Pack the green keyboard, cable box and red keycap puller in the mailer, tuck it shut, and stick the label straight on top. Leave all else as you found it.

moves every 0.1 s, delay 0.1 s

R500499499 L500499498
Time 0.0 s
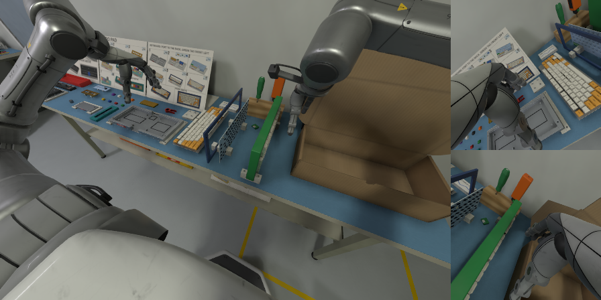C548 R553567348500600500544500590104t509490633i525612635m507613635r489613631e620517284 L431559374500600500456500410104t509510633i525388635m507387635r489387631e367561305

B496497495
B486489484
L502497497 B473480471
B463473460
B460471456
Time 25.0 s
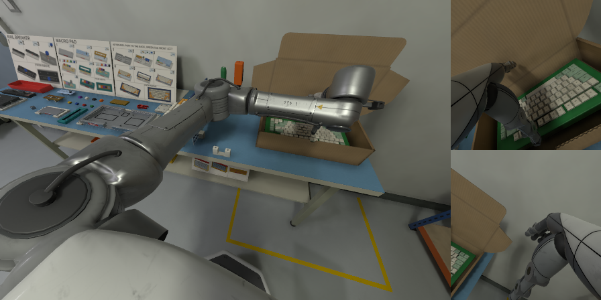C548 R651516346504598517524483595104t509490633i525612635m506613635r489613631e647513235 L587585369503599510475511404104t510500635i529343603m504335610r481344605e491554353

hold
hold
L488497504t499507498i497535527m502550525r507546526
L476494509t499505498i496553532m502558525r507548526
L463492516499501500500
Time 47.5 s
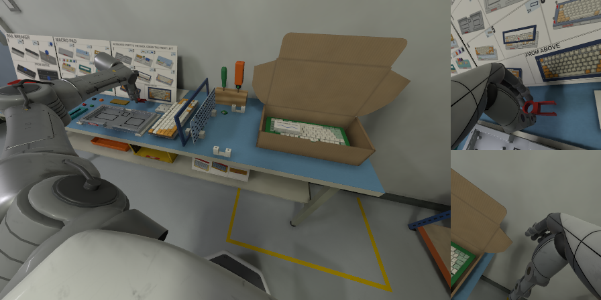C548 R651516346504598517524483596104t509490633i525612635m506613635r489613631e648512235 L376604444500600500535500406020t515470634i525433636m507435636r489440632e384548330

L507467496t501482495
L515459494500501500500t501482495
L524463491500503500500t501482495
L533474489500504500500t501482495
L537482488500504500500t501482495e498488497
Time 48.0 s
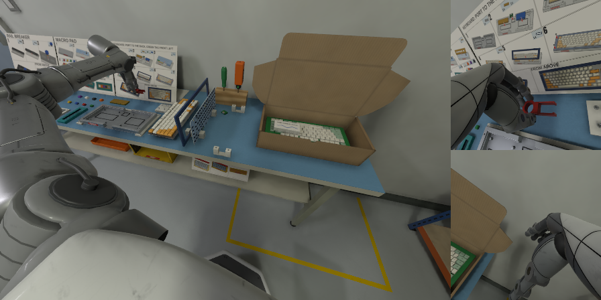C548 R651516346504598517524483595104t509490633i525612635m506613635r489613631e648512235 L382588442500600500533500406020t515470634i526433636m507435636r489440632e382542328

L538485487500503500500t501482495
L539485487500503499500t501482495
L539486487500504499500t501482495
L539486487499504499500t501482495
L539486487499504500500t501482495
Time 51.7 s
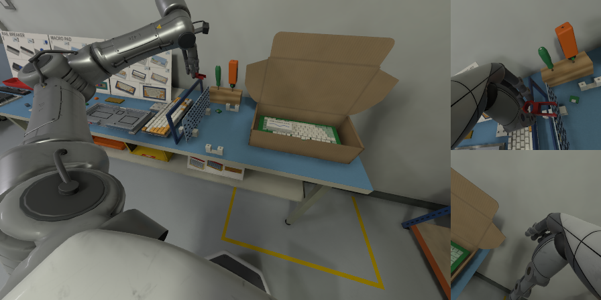C548 R652516346505598517524483596104t509490633i525612635m506613635r489613631e646512235 L468559417501600499506499400020t515470634i526433636m506435635r489440632e398537343

Lt501482495 B509441499
Lt501482495m500506497 B509443498
Lt501482495 B508450499
Lt501482495 B507460499
Lt501482495 B505473499
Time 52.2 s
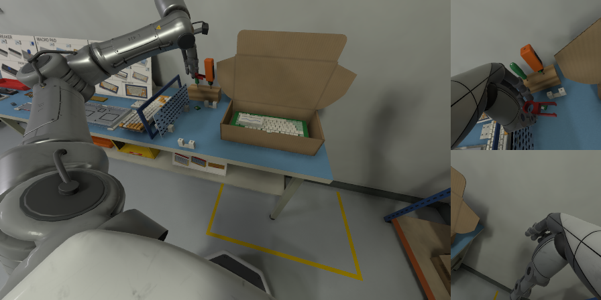C548 R651516346504598517524483595104t509490633i525612635m506613635r489613631e644512236 L467559418500600500506500400020t515471634i526433636m506435635r489440632e395537344

Lt501482495 B502487499
Lt501482495
Lt501482495
Lt501482495
Lt501482495
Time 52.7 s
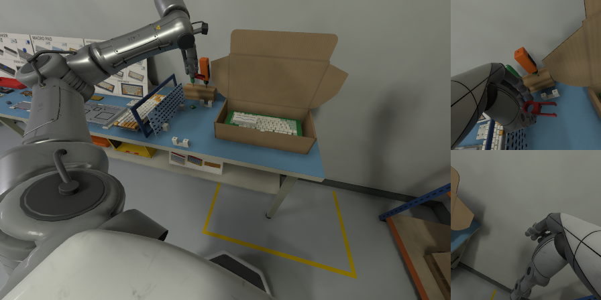C548 R651515346505598517524483596104t509490633i525612635m506613635r489613631e648512235 L467559418500600500506500400020t515470634i526433636m506435635r489440632e399537343

Lt501482495m500506498
Lt501482495i497512496
Lt501482495
Lt501482495
Lt501482495
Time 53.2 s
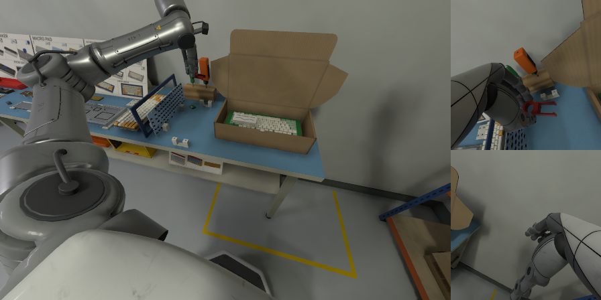C548 R651516346504598517524483595104t509490633i525612635m506613635r489613631e648512235 L467559418500600500506500400020t515470634i525433636m507435635r489440632e399537343

Lt501482495
L505500497t501482495
L515503494500501500500t501482495
L528507491500503500500t500482495
L541511487500505500500t500482495
L549512484500505500500t500482495
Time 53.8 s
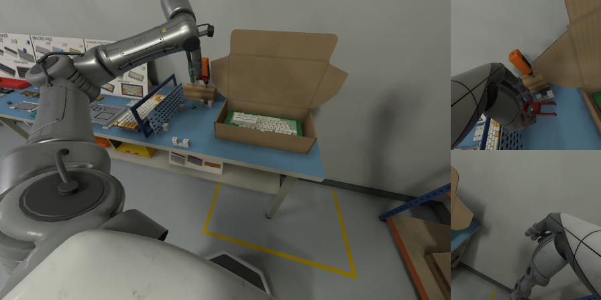C548 R651516346504598517524483595104t509490633i525612635m506613635r489613631e648512235 L474561416500600500504500400020t515471634i525433636m507435635r489440632e402539345

L551513483500505500500t500482495
L551513484500505500500t500482495
L550513484500505500500t500482495e535510516
L551514483500505499500t500482495e537509515
L551513483500505499500t500482495
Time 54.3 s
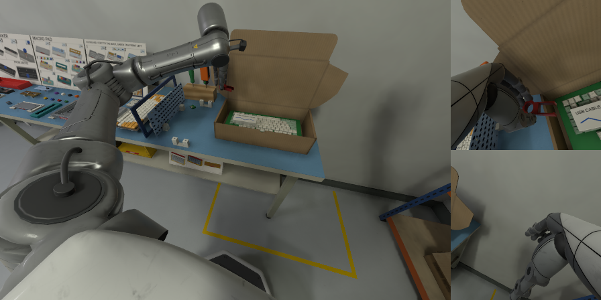C548 R651516346504598517524483595104t509490633i525612635m506613635r489613631e647512235 L500568408499600500495500400020t515471634i525433636m507435635r489440632e418545354

L550513484500505500500t500482495i499512496
L550514484500505500500t500482495
L551514484500505499500t500482495
L551513483500505499500t500482495
L550513484501505499500t500482495e541507503
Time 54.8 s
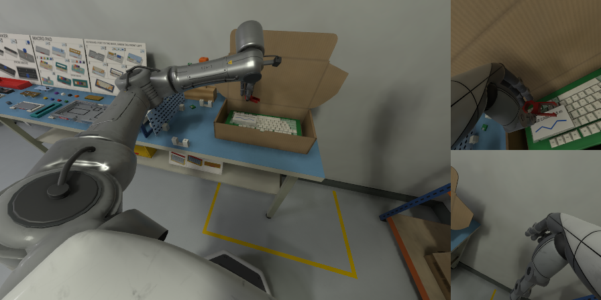C548 R651516346504598517524483595104t509490633i525612635m506613635r489613631e647512235 L528576400500600499486499401020t515470634i525433636m507435635r489440632e439551360

L549515484501505499500t500482495
L545518485500505499500t500482495
L538526487500504500500t500482495
L526533491500503500500t500482495
L512539496t500482495
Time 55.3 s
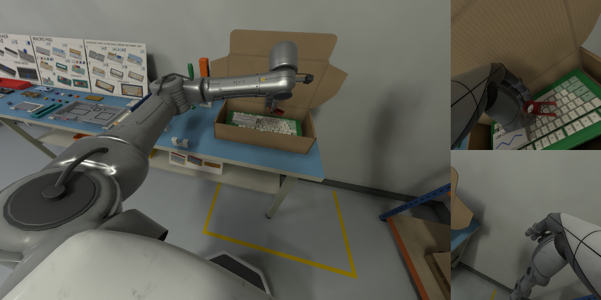C548 R651516346504598517524483595104t509490633i525612635m506613635r489613631e647512235 L553586393499600500477499403020t515470634i526433636m507435635r489440632e460556360

L502538499t500482495
L499531499t500482495e498517497
L498519499501500499500t500482495e498508499
L498508499t500482495e499505499
Lt500482495
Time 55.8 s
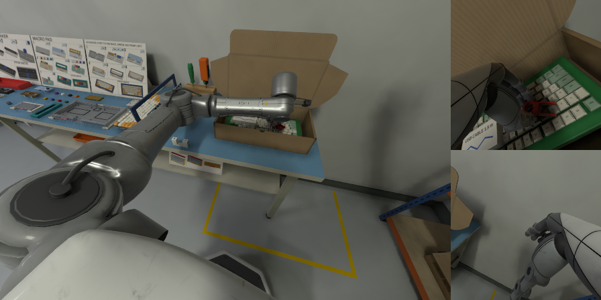C548 R651516346504598517524483595104t509490633i525612635m506613635r489613631e647512235 L557603392499600500476500403020t515470634i526433636m507435635r489440632e462565359

Lt500482495
Lt500482495
Lt500482495
R497499500t500501500i500499500m500499500r500499500 Lt500486496i498510497m500505498
R491499505t501505501i500495501m500495500r500495500 Lt500494499i499504499m500502499
R483499512t501508500i500492500m500492500r500492500 Lt500501500i500499500m500499500
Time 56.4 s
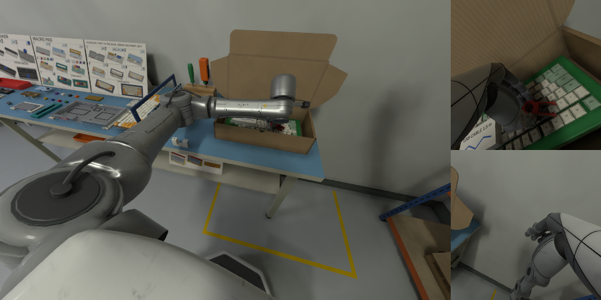C548 R650516346504598517524483595104t509491633i525611635m506612635r489612631e647512235 L557604392500600500476500403021t515471634i525433636m507435635r489440632e461566359

R473499521t501509500i500491500m500490500r500490500 Lr500499500
R466499528t502509500i500491500m500490500r500490500 Li500499500m500499500r500498500
R462499531t501505500i500495500m500489500r500490500 Lt500501500i500499500m500499500r500498500
R462499530t501505500i500495500m500495500r500495500 L499498500t500502500i500497500m500497500r500497500
R462500530t501505500i500496500m500496500r500496500e484496533 L499489499501500499500t499505500i500492500m500492500r500492500
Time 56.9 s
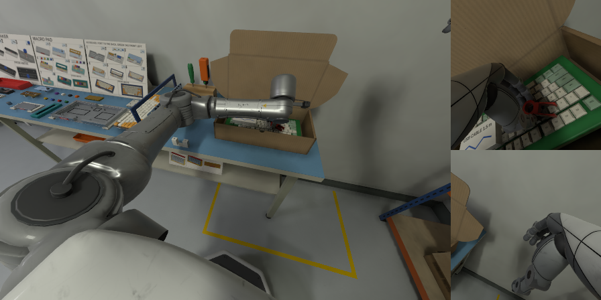C548 R635516359504599517524483596077t511503634i525598636m506596635r489597631e643512247 L557604392500600500476500403025t515473635i525431636m507433636r489438632e461566358

R461500530i500499500m500499500e481495534 L498477498502500498500t499507500i500490500m500489500r500487500
R461499530t501515500i500493500m500494500e479496535 L495463497505499497500t499508500i499490500m500488500r500482500
R462499530t500501500i500498500m500499500 L490453497507499496500t499509500i499490500m500489500r500487500
R462499530 L478453500508499494500t499510500i500490500m500490500r500487500
R461500530 L466461504510499493500t498510499i500490499m500490499r500488500e463489502
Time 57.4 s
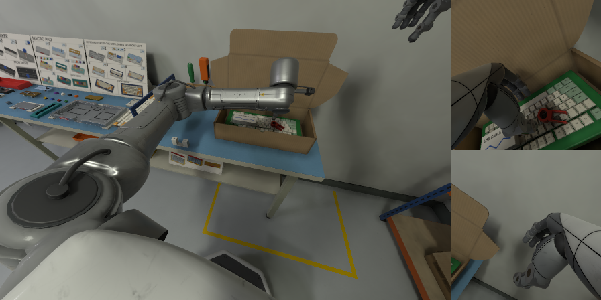C548 R615516376504599516524483596063t512512634i525592636m506592635r489594631e633509264 L554587391505599509477510403051t513484635i525416636m507416636r489418632e459560360

R461500530 L457469507511498492500t499508499i500492499m500492499r500489500e452494499
R462500530 L452473509511498492500t499504500i500495500m500495500e448496496
R463499529 L451476509511498492500t500501500e445500492
R463500529 L451477509512498492500t500499500e447499489
R463499530 L452476509512498492500e448496486
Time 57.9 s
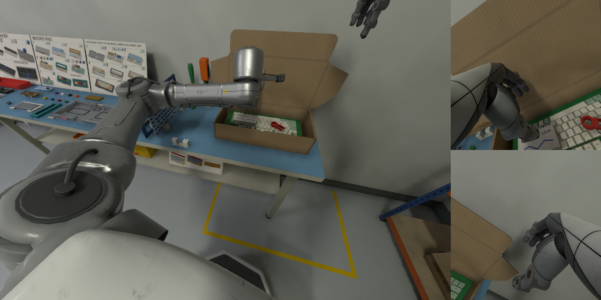C548 R595517392504599516524484596069t512508634i525593636m506593635r489594631e618507280 L531571396519594529483533407070t512493634i525406636m507407635r489406632e434557358

R463500530 L452477508512498492500e447497482
R463500529 L452476509512498492500e449496479
R465502528 L453477509512498492500e448494475
R470512522 L455477512511498492500e454494474
R477525513 L460478516510498492500e461493475
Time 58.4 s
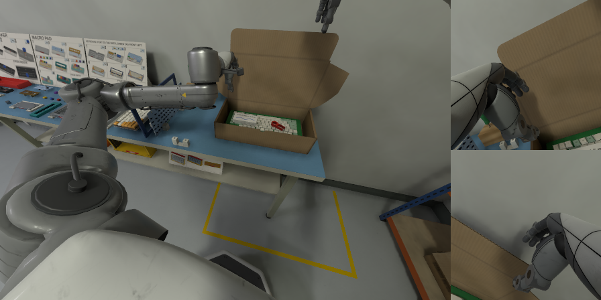C548 R576517408504599516524484596069t512508634i525593636m506593635r489594631e595505295 L506558402531581550493555416069t512492634i525406636m507407635r489406632e406553347

R487529494 L478486522507499495500e480498486
R493526477 L495493527504500498500
R495514467 L504497524
R493506464 L505498517
R491505465e523500486 L502499509
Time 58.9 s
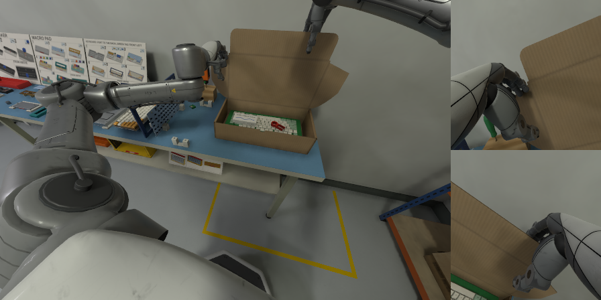C548 R569530401505598518524482595069t512508634i525593636m506593635r489594631e602511294 L499553415535574557497562421069t512492634i525406636m507407635r489406632e396552341

R492510468499499500500e520501488
R493518472 Lm500497500
R494527477i500495500m500496500 Li500492500m500496500
R497532485i500494500m500495500r500498500 Li500490499m500496500
R499534490i500493500 Li500489499m500499500
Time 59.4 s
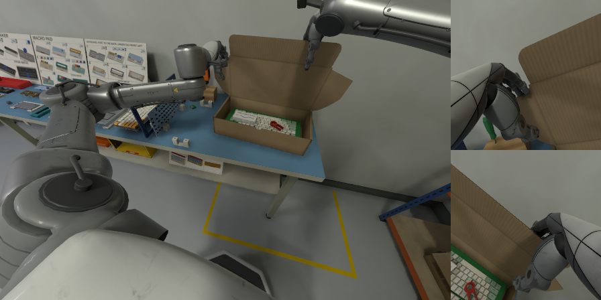C548 R565538387505598519524481595073t512508634i525599635m506597635r489595631e614514288 L499553416535574557497562422066t512492634i524413636m507406635r489406632e398553342

R501535498i500491501m500494500r500499500 Li501487499
R502535504i500490501 Li501486500
R503529508i500490501m500494500 Li502485500m500501500
R504527507i500490500r500501500e498512505 Li502485500
R509529500497499500500m501497500 L499500503499501501500i501497500
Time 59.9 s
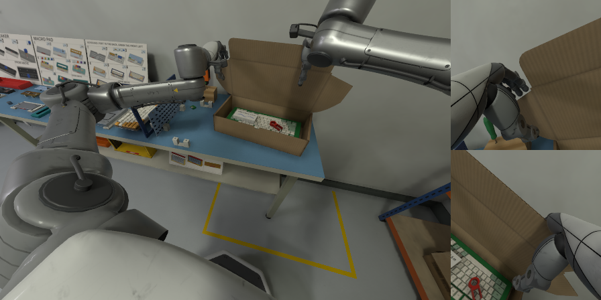C548 R566549389505598521523478595068t512508634i525594636m506592635r489594631e617522290 L499552417535574558498562422072t512492634i525401635m507406635r489406632e398553344

R514528488497499501500 L494500505498503501500i500506500
R524527473498498501500m500501500 L489497505498506502500i499507500
R535524464500497502500i500496500m500503500 L486493504497508503500i499505500
R542509466505494503500i500502500e542513456 L484490502497508503500
R545492471508492502500i500505500m500502500e540508451 L480487499498508503500
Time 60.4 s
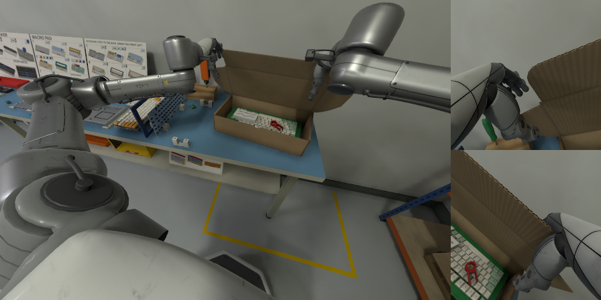C548 R575557377505597525519474595065t512508634i525587635m507592635r489595631e628527278 L494551418538577551488559420069t512492634i525406635m507406635r489406632e392548337

R548487479509491502500i500505500e535510451 L479490501498508503500
R551488488509491503500i500503500e529513454 L481495506497508503500
R553490502508491504500e520510464 L485500511496509503500
R551490514507492504500e511504478 L488501513497509503500
R547489523505493504500 L489502515497508503500
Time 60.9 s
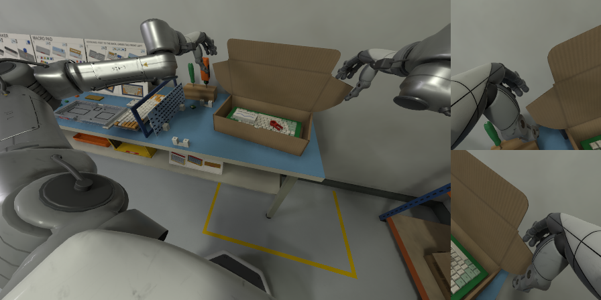C548 R600551373495592540506460592069t512508634i525594635m507593635r489595631e645532255 L484549422540582540472553420069t512492634i524406635m507406635r489406632e384537330

R543490530504494504500 L489504517497508503500
R537497536504493505500 L490506519497508503500
R530506540503492506500 L491506519497508503500
R522509535503493506500 L493505515498506502500
R515508526502495504500 L494503510499504502500
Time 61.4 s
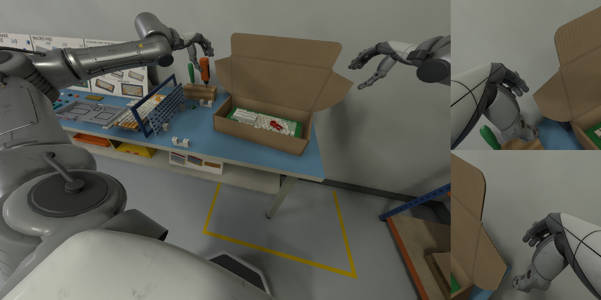C548 R618551392480588543497456590069t512508634i525594635m507593635r489595631e643532259 L479552431541586529457547422069t512492634i524406635m507406635r489406632e386533331

R508504513502498502500 L497501503500503501500
R503500504
R501499499
R501499498
hold
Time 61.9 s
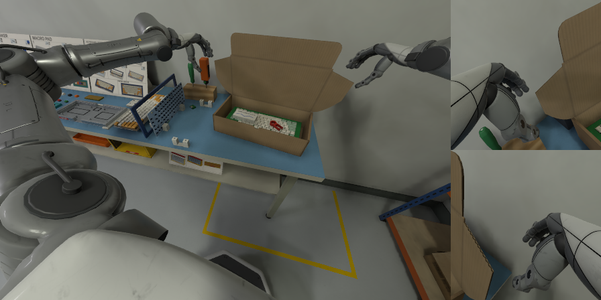C548 R620553397476587544495454589069t512508634i525594635m507593635r489595631e640534265 L478553433542587528454546424069t512492634i524406635m507406635r489406632e388532332

hold
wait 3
R501493489501503500500 L501487499499501502500
R500487478502507500500 L500473498499502504500
R498481465504511501500 L500456496499504507500
R491481458505513502500 L501446496498506509500
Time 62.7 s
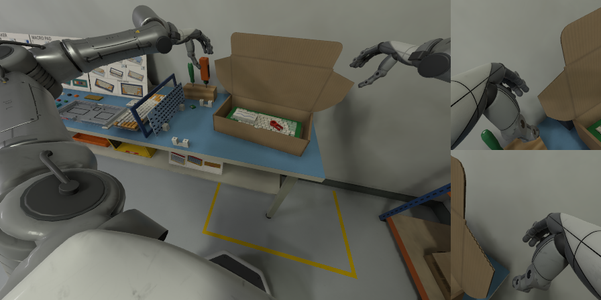C548 R621550393479586546499453588069t512508634i525594635m507593635r489595631e643533260 L478549433540588526452544424069t512492634i524406635m507406635r489406632e389530333

R480489457505515502500 L510443497497507510500e532480521
R469501461506516501500 L522448500497507511500
R463508465506517501500 L536458502497506511500
R460510469506517502500e499524506 L547468501498506510500
R456514482506516502500 L554476498499505508500
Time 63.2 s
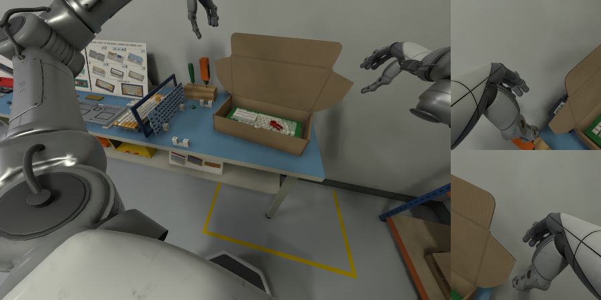C548 R610546373493580559525444579069t512508634i525593635m507593635r489595631e650543247 L485523433526595517437530429069t512492634i524406635m507406635r489406632e406520344

R454518496505514501500 L556483494499503507500
R457520512504513501500 L555491490499502505500
R464518522503511501500e469520551 L555495486e539492509
R482508526501506500500 L554498484501500501500e535494507
R500498526500502499500 L555498482501501501500e537495506
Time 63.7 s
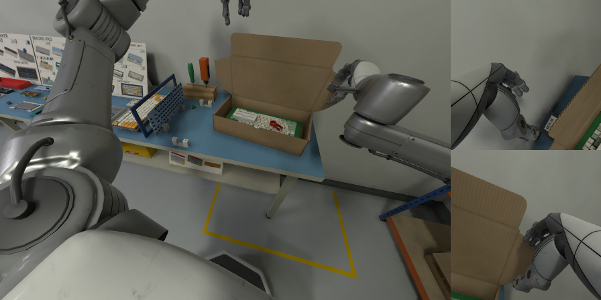C548 R589555373506574567545438564069t512508634i525593635m507593635r489595631e639556266 L514516429517598512429520432069t512492634i524406635m507406635r489406632e431513352

R511494524 L556498481e539496505
R512495522 L556498481500501501500e542496503
R509497517 L555499482e544496501
R506498512 L555499482
R504498506m500501500 L554499482501501501500
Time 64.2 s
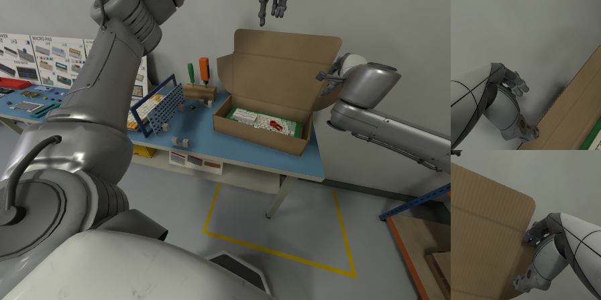C548 R592553386508574567546438563069t512508634i525593635m507593635r489595631e635554273 L543515421515598511428519433069t512492634i524406635m507406635r489406632e451510354

L553501482
L548509483500501501500
L539520482
L517528479e499513505
L496530474e475514509
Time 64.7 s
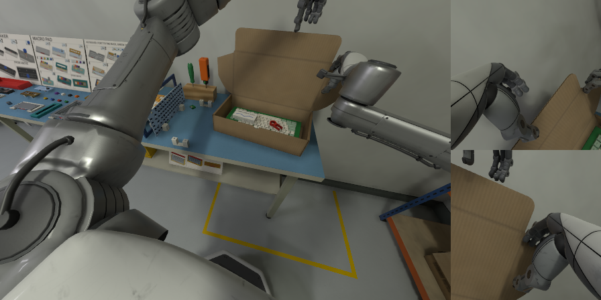C548 R592553388508574567546438563069t512508634i525593635m507593635r489595631e634554273 L569519413513599511427517434069t512492634i524406635m507406635r489406632e472510353

Rm499502500 L485519474
L486507476
L489501478
L490503478
L490507479
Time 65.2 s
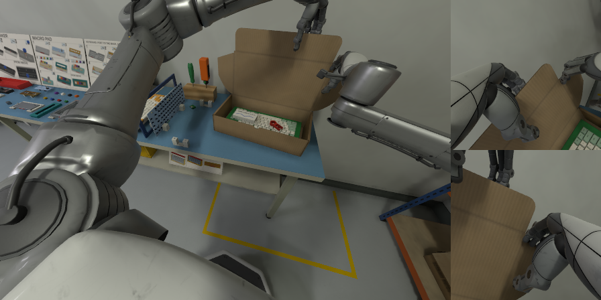C548 R592553387508574567546438563068t512508634i525592635m506593635r489595631e635554273 L566528400513598512427518434070t512492634i524404635m507406635r489406632e460514356

Ri500503500 L491510480i502505501
Ri500505500 L493511484i502508501
Ri500507500m501507501 L496511488i502511501
Ri501508500m501508501 L498509493i502512501
Ri501509500m501509501 Li502513501m500502500
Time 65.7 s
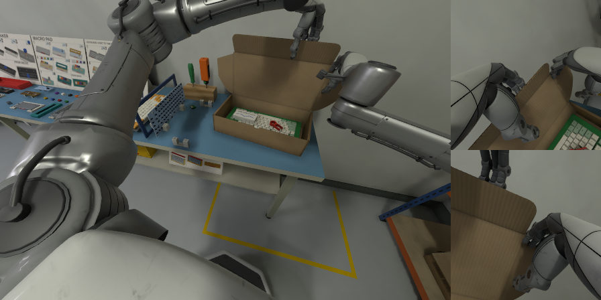C548 R592553387508573567546437563065t512508634i524589635m506590635r489595631e635554273 L563532392514598513427519434073t512492634i524400635m507405635r489406632e453516357

Ri501509500 Li502513501
Ri500509500m501508500 Li502513501
Rm501508500 Li501513500
Ri500509500
Rm501508501
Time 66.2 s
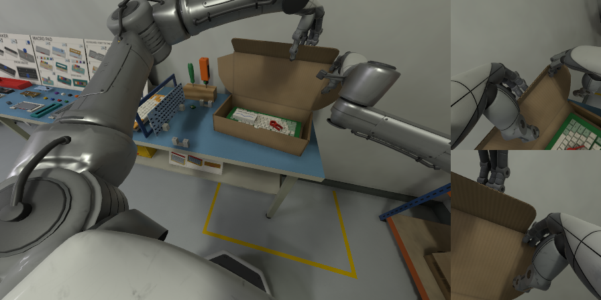C548 R592553387508574567546437563068t512508634i525592636m506593635r489595631e635554273 L563533392514598512427518434070t512492634i525405636m507407635r489406632e453516357

Ri500509500 Li500512500
hold
Ri500509499
L499502497
Ri500510499 L497505495
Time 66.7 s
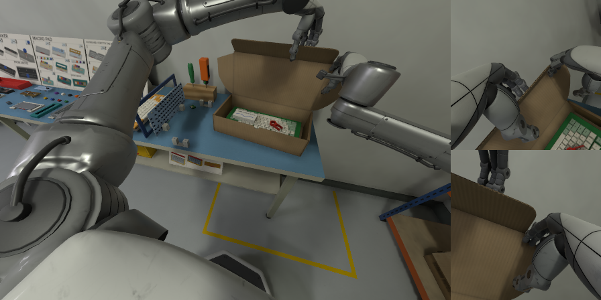C548 R592553387508574567546437563069t512508634i525592636m507594635r489595631e635554273 L563533392514598512427518434070t512492634i525406635m507407635r489406632e453516357

L496511492i500512500
Ri500510499m500506500 L495518489
L495525489e493511503
L496530492e494513503
L498531496i500512500e495514503
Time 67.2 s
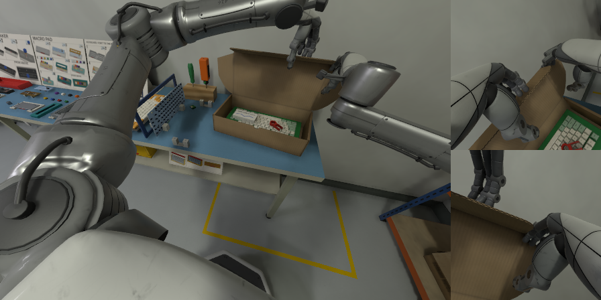C548 R592553387508574567546438563069t512508634i525593636m506594635r489595631e635554273 L561539388514598512427519434069t512492634i525406635m507407635r489406632e450519358

L500532501
Rm500504500 L502531504i500499500
Rm500501500 L502527506i500491500m500503501
Ri501504499m500496500 L501519506i500490500
R502498498499499500500i500500499m500495500 L491512499499499500500
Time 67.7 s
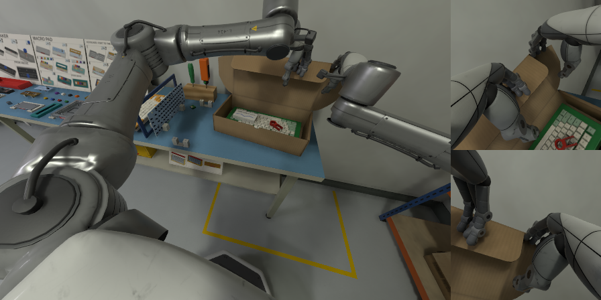C548 R593553388508574567546438563076t512508634i525601635m507599635r489595631e635554273 L562552389514598513427519435066t512492634i525413636m507407635r489406631e448526359

R504497496499498500500i500494500m500496500 L479507490500498499500i500497500
R506495494498496500500i500493501 L465505482501496498500
R508494492498495500500i500494501m500499500 L455505478502495497500
R510493492498495500500 L448504485502496497500r499499500
R510494492497495500500 L446501496502497497500e446501485
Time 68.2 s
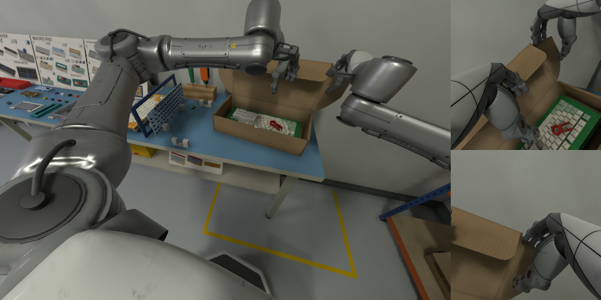C548 R595552386505576565543439567070t512508634i525595635m507594635r489595631e637552269 L549556383517597516431523432069t512492634i525406636m506407635r489406632e434530358

R511494492497495500500 L447499509502497497500e445498481
R511493491497494499500 L448498517501497497500
R511494492497494499500 L449497521501498496500
R510494493498495500500 L449496522502498496500
R511496495498495500500 L449497522502498496500
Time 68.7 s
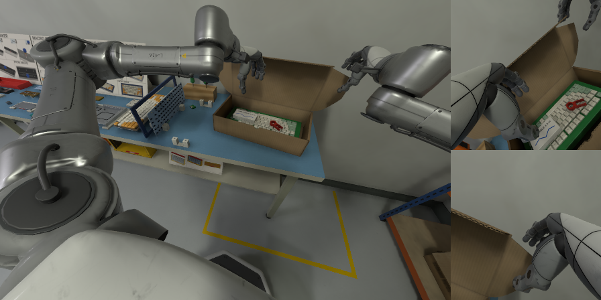C548 R601549382499579561535443574070t512508634i525594635m507594635r489595631e643547262 L522556387523595521436531429069t512492634i525406636m506407635r488405631e406530347

R511498496497494500500 L450497522502498496500
R512499498497494500500 L451497521502498497500
R512499499497495500500e504489492 L452496522502498496500
R513501501497495500500 L455495528502499496500
R512502502498495500500 L460494534502499496500
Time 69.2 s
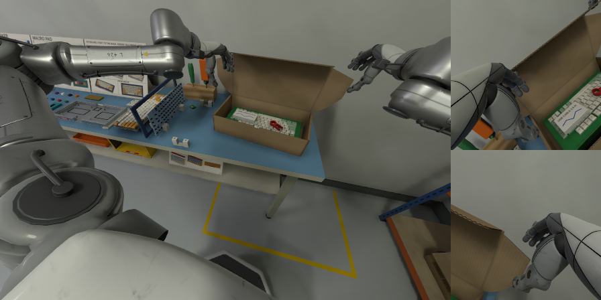C548 R607549381494582557527447580070t512508634i525594635m507594635r489595631e646543256 L496555400529592525441538429069t512492634i525406636m506407635r488405631e386526330

R514504504498495500500 L472492542501500496500
R514505505497495500500 L483489548500501497500
R513504505497495500500 L490488550500502497500e519503521
R513504505498495500500 L494490550500503496500e524504525
R513504504498495500500 L500498550499503495500
